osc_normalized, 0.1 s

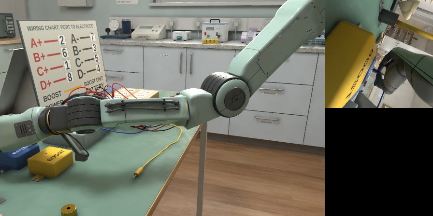R 823 373 789, 79 -54 -31, 55 83 -4, 0, tips 22 45 128, 25 69 131, 8 54 76, -13 52 67. Base. Camera 235 881 1084, 31 -90 -30, -94 -33 1

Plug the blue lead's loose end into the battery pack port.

[-0.002, 0.001, -0.019, 0.000, 0.000, 0.000, 1.00, 0.000, 0.000, 0.000, 0.000, 0.000, 0.000, 0.000, 0.000, 0.000, 0.000, 0.000, 0.000, 0.000, 0.000, 0.000]
